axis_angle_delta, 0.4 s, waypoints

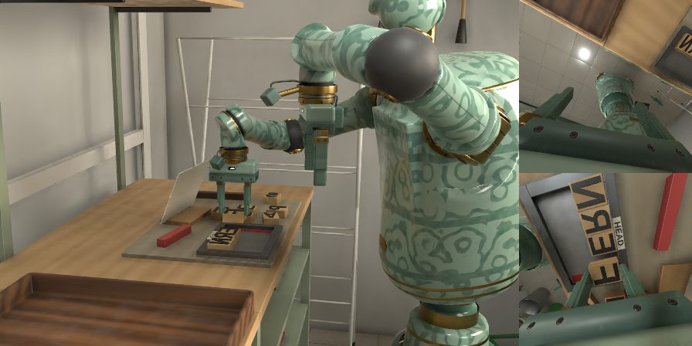R 472 -190 75, 0 -1 -100, 97 -24 0, 50. L 333 185 254, 0 0 -100, 0 -100 0, 110. Camera 485 1246 494, -5 -97 -22, -100 5 0

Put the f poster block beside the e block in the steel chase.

right position: 0.2 0.0 -1.5; rotation: 0.01 0.06 -1.00 0.1; gripper: 4.2
